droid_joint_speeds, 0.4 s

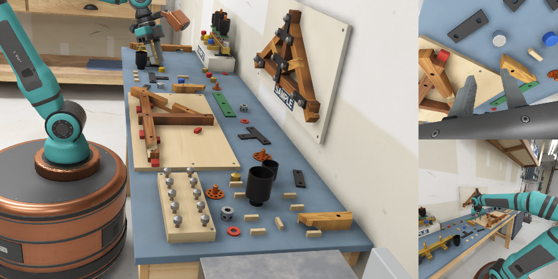R joints 18 -32 130 -17 64 39, 368 -162 114, 22 -35 -91, 79 61 -5, 36. Base. Camera -120 -1623 560, 41 80 -44, 91 -40 10

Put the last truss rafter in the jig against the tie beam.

[-0.66, 0.14, -0.10, 0.02, 0.21, 0.32, 0.67, 0.000, 0.000, 0.000]
